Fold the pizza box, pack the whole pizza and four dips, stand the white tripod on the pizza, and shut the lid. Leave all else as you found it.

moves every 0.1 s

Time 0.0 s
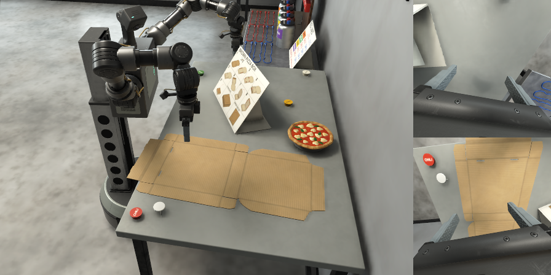C538 R489694507500600500503500600110e426624511 L545725730500600500503500600110e486646750

hold
R500499500 L500499500
R500496500e500496500 L500495500e500496500
R500491500e500491500 L500491500e500491500
R499486500e500486499 L500486500e500486500
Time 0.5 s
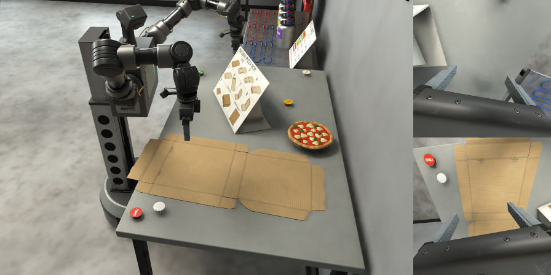C538 R490692507500600500503500600110e426622511 L545723730500600500503500600110e486644750

R499483500e500482499 L499483500e500482500
R500479500e500479500 L500479500e500479500
R500475500e500476502 L500475500e499477499
R500473500e500476503 L500473500e499476499
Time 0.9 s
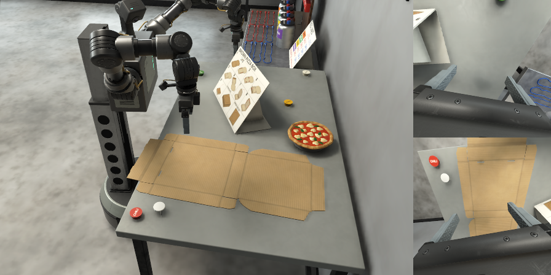C538 R489683507500600500503500600110e426613511 L545715730500600500503500600110e486636750

R500474500e500476503 L500474500e499476499
R500477500e500478501 L500477500e500478500
R500479500e500479500 L500479500e500479500
R500480500e500480499 L500480500e500480500
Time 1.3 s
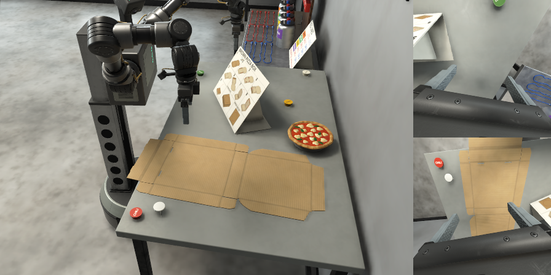C538 R489673507500600500503500600110e426604512 L545705730500600500503500600110e486626750

R500479500e500479500 L500479500e500479500
R500480500e500479499 L500480500e500479500
R500478500e500478500 L500479500e500478500
R499478500e500478500 L499478500e500478500
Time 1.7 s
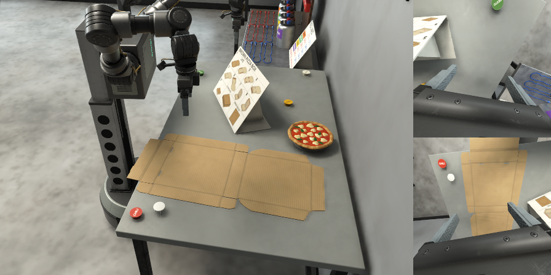C538 R489664507500600500503500600110e426595512 L545696730500600500503500600110e486618750

R500478500e500478500 L500478500e500478500
R500478500e500478500 L500478500e500479500
R500479500e500479500 L500479500e500479500
R500480500e500479499 L500479500e500479501
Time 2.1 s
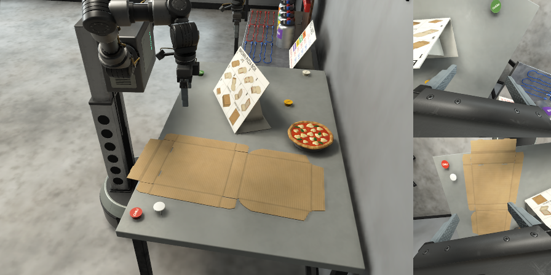C538 R489655507500600500503500600110e426586512 L545687730500600500503500600110e486608750

R500479500e500478499 L500478500e500478500
R499477500e500478500 L500478500e500478500
R499477500e500478501 L500477500e500478500
R500477501e500478500 L499478500e500478500
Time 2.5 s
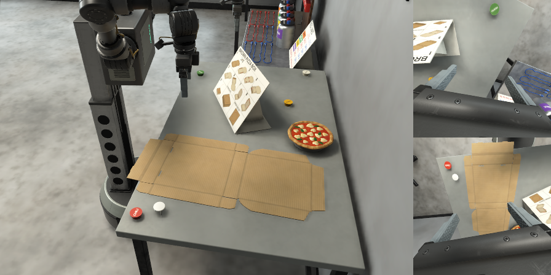C538 R489646507500600500503500600110e426576512 L545677730500600500503500600110e486599750

R500478501e500478500 L500478500e500478500
R500480500e500479499 L500480501e500479500
R500480500e500479500 L500479500e500479500
R500479500e500479500 L500479500e500479500
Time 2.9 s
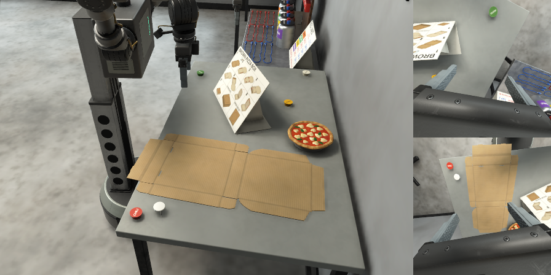C538 R489637507500600500503500600110e426567512 L545668730500600500503500600110e486590750

R500478500e500479500 L500478500e500479500
R500479500e500480499 L499479500e500479500
R500479500e500479500 L500479500e500479500
R499481500e500480499 L500482500e500480501
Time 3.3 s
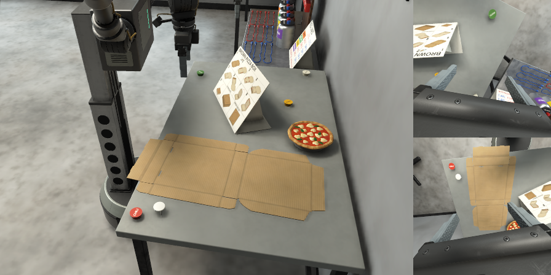C538 R489628507500600500503500600110e426559512 L545659730500600500503500600110e486581750

R500484500e500482497 L500485500e501482502
R500489500e500487497 L500489500e501487502
R500494500e500492499 L500493500e500492501
Re500498500
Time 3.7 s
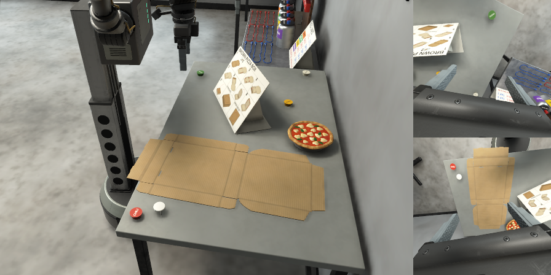C538 R489623507500600500503500600110e426553511 L545655730500600500503500600110e487576750

hold
hold
hold
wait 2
R499500499
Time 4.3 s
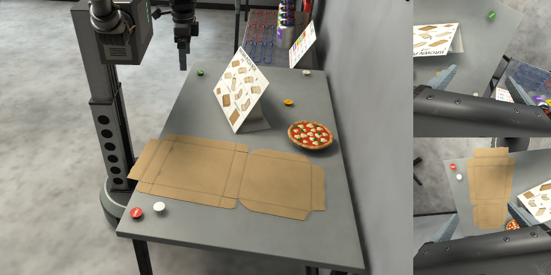C538 R489623507500600500503500600110e426553511 L545655730500600500503500600110e486575750

R498502498502499499500
R496505496503497498500
R494508494504496497500
R492510493506495496500
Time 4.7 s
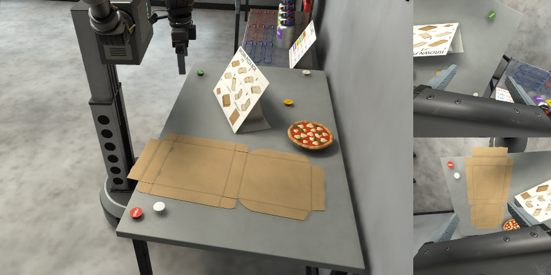C538 R488626505503600505499495600110e423556507 L545655730500600500503500600110e486575750

R492514493507493495500
R492518494508492494500
R493522496509490493500
R495526498510488492500
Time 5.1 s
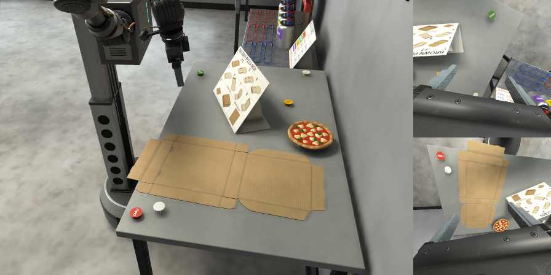C538 R485634503511598518485483597110e415566497 L545654730500600500503500600110e486575750

R497531501510487491500
R499537504511486490500
R502543507510484490500
R505551511509482490500
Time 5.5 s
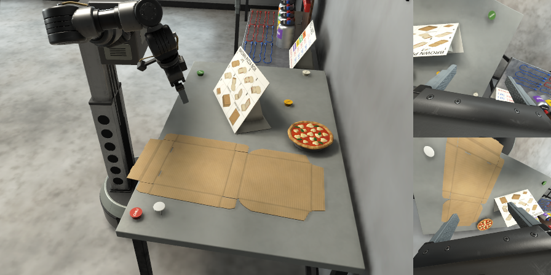C538 R485650505518591536461473588110e409586486 L545654730500600500503500600110e486575750

R508558517508481490500e504560479
R511562525506479490500e511564482
R514565534504476491500e522562486
R516566544503474491500e533561492
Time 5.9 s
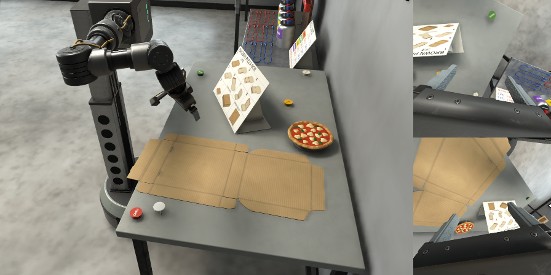C538 R489677516516585550431473567110e414612478 L545654730500600500503500600110e486575750

R517561551502472490500e537558498
R517555559500469489500e545552503
R516549564499467488500e552545509
R516541567497465487500e557534514
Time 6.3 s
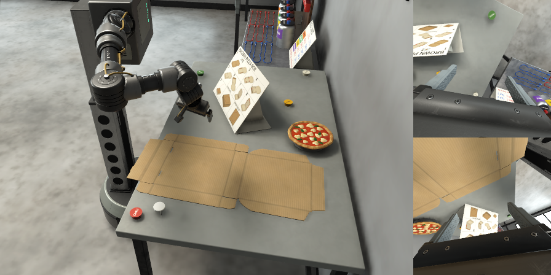C538 R496700541505583555405487529110e433635480 L545654730500600500503500600110e486575750

R512537567496463487500e560527519
R510530564494462485500e562520524
R507524558493462485500e561511528
R504521552492462485500e560502531
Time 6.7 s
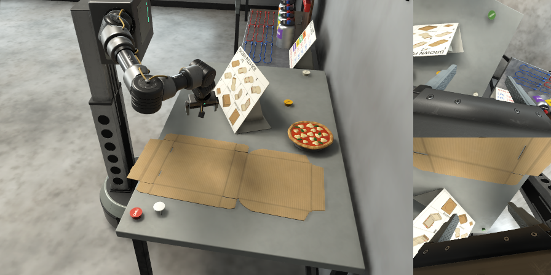C538 R500712568494588548404508474110e459644490 L545654730500600500503500600110e486575750

R503517544491462485500e556496533
R502514536490463485500e552490535
R502511527489465486500e547484535
R503509519488467486500e543479536
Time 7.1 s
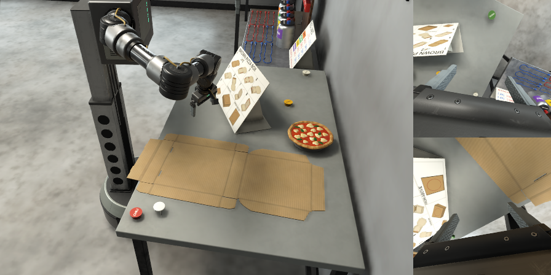C538 R501718581492595530434518427110e481640504 L545655730500600500503500600110e486575750

R505506513488469487500e537477534
R506504507489471488500e531476533
R507503502489474490500e526478531
R507501499489478491500e522478529
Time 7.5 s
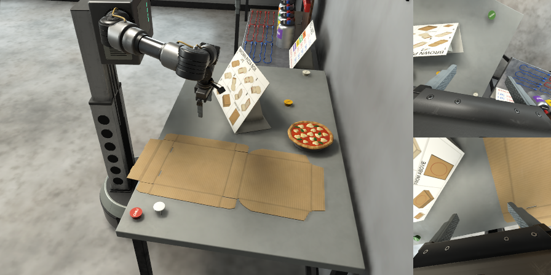C538 R504720584500599512471512405110e494630518 L545655730500600500503500600110e487575750

R507500497490481492500e517481525
R507499496491484493500e514482522
R506499496493487495500e510485517
R504499497495491497500e507490513
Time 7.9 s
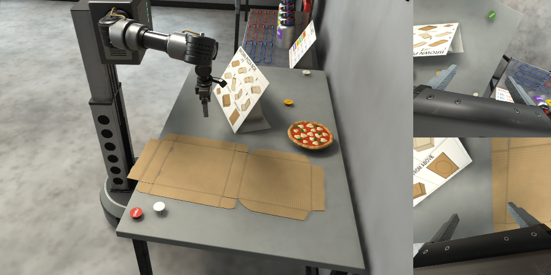C538 R506720583507600501494502400110e500623527 L545654730500600500503500600110e486575750

R503499498497495498500e504494508
R501499499
hold
R500500499500500500500
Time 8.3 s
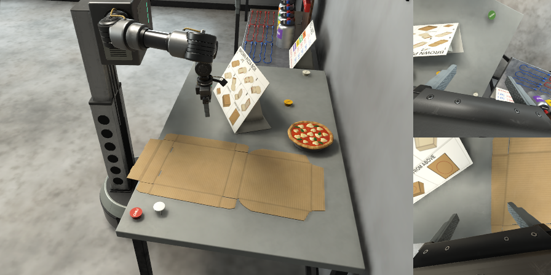C538 R507719582509600500497500400110e501621529 L545654730500600500503500600110e486576750

R500500500
hold
L498504495501505500460
L491518481505521501460
L485530467508535502460
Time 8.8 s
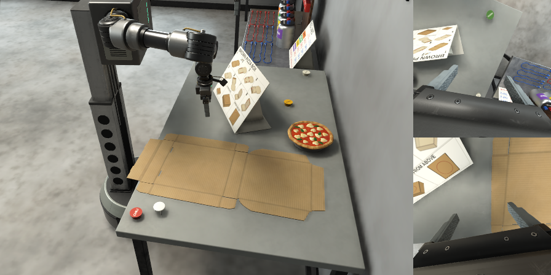C538 R507719583509600500497500400110e501621529 L544657727500600503515497599097e487576749

L483536460510542503460e517501476
L483536460509542503460e519501471
L483536460508543503460e520506470
L483536461507543504460e522517472
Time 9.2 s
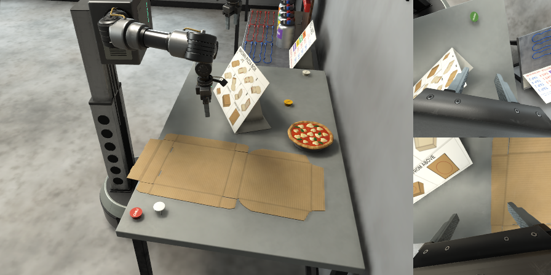C538 R507719582509600500497500400110e501621529 L537673710501599516570487571052e495577738

L483536460506543505460
L484536459506543505463
L484536458505543505500
L483537458504544505500
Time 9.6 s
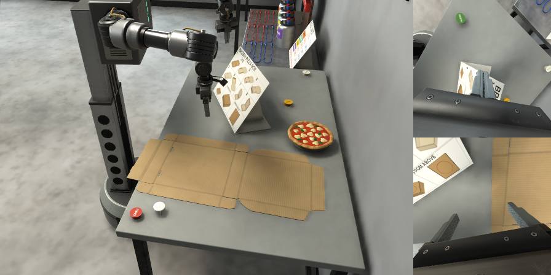C538 R507719582509600500497500400110e501621529 L530688693507597523599490514000e505585723

L484535459503543505500e517528466
L484536459503542505500
L484536459502542505500
L483537457501543505500
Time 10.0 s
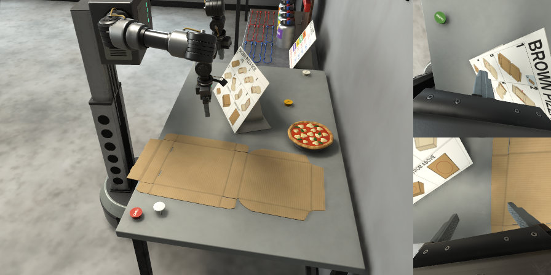C538 R507719582509600500497500400110e501621529 L524704676513597521588498453000e511596707

L483536456500543504500e508532468
L483536456500542504500e507537472
L483536457499542503500
L484536457498541503500
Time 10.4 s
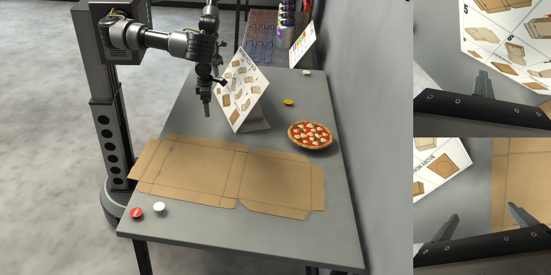C538 R507719582509600500497500400110e501621529 L517719657517598511545503411000e514611694

L483537456497541502500
L485532462497536501500
L491518478498522501500
L498505493e501509501
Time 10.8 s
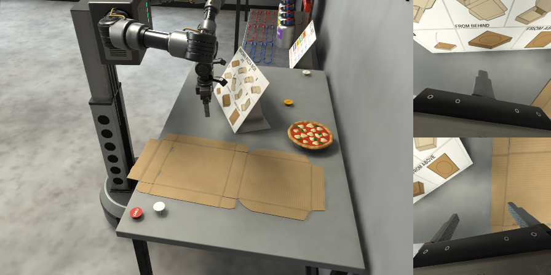C538 R507719582509600500497500400110e501621529 L511731642517598500497500400000e514622685

Le501504504
hold
hold
L500499500 B500500503
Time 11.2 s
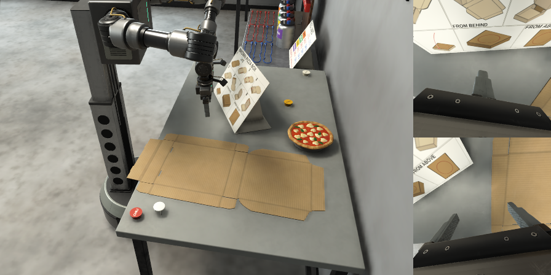C538 R507719582509600500497500400110e501621529 L511732642517599499497500400000e514623686

B500500510
B500500520
L500500502 B500500530
B500500540
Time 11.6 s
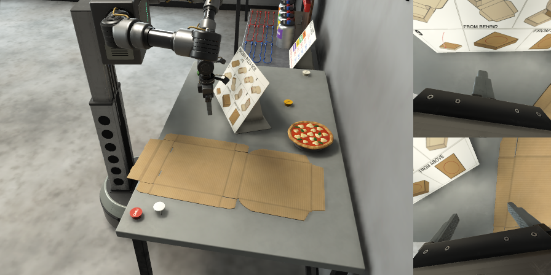C538 R510719588509600501502500400110e507621535 L511731648517599501502500400000e511623692

R500500502 L500500502 B500500547
R500500501 B500500555
L500500501 B500500561
R500499501 B500500568
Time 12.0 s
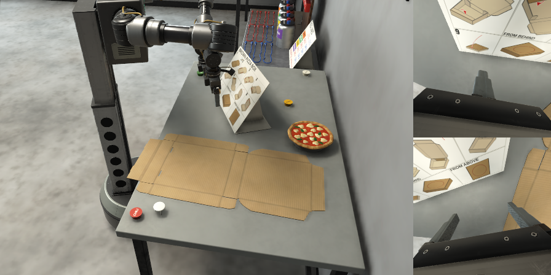C538 R517719606508600502518500402110e522621553 L508731666517599503518500402000e501623710

R500499502500499500500 B500500572
B500500576
B500500578
L499499500 B500500581
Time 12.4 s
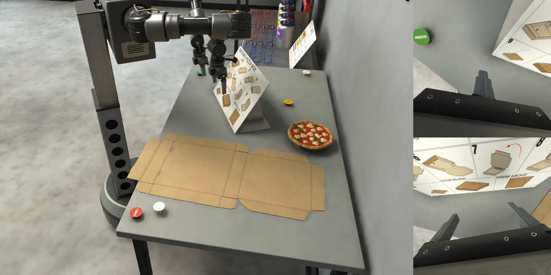C538 R521719634508600504541500409110e538621583 L499732690516599507540500409000e482623731

B500500581
B500500580
B500500578
B500500576
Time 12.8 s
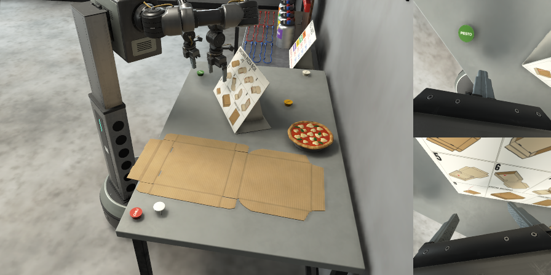C538 R518719663506600505562500421110e547621618 L483731712514599510561500421000e457623748

B500500571
B500500567
R500500499 B500500559
L500500499 B500500553
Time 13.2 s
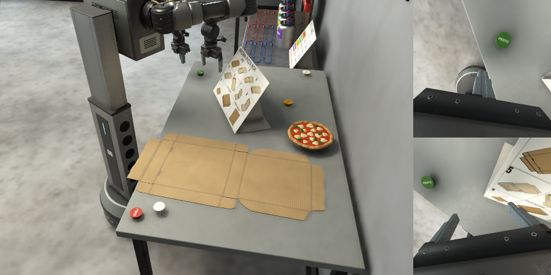C538 R511719686505600507577500436110e548621648 L466731727511599513576500435000e434623757

B500500545
L501500499 B500500537
R500500499 B500500528
B500500518
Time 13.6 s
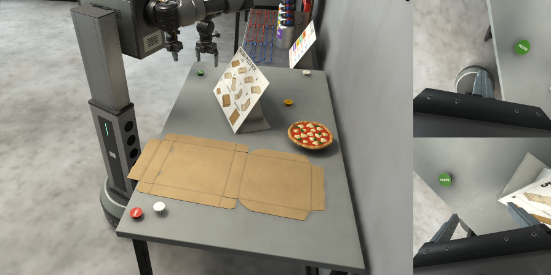C538 R504719699505600507583500445110e546621665 L456732734510599514583500444000e420623760

R501500498 B500500509
R501500498500501500500 L501500499 B497500502
B491500499
B482500499
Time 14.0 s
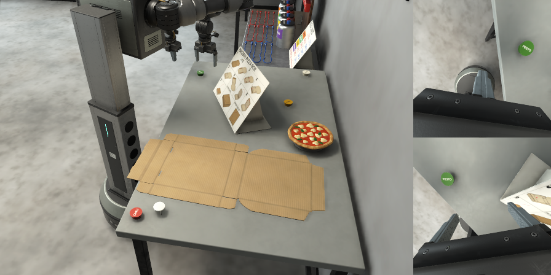C538 R503720699504600507584500446110e545621666 L454732733509599514584500446000e417623758

B473500499
B464500499
R498498498 B457500499
B451500499
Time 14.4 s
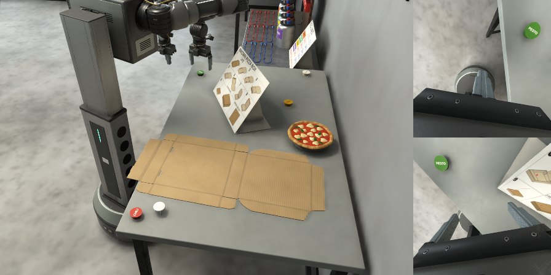C538 R495719686504600507584500445110e537621653 L446732721509599514584500446000e409623746

B444500498
B440500498
B436500499
B433500499
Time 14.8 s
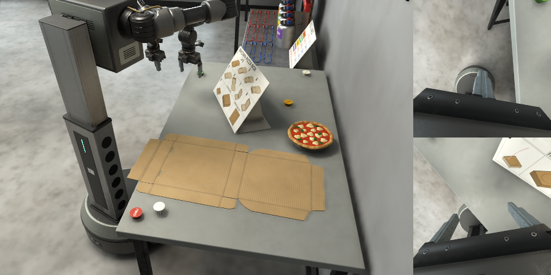C538 R481719664504600507584500445110e523621631 L432732699509599514584500445000e396623724

B430500499
B430500499
B430500499
B432500498
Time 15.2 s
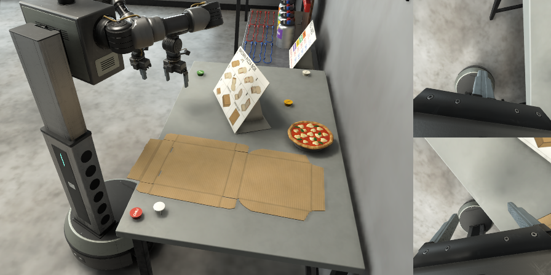C538 R464719638505600507583500445110e506621605 L416732673509599514584500445000e379623699

B435500498
B439500499
B444500499
B450500499
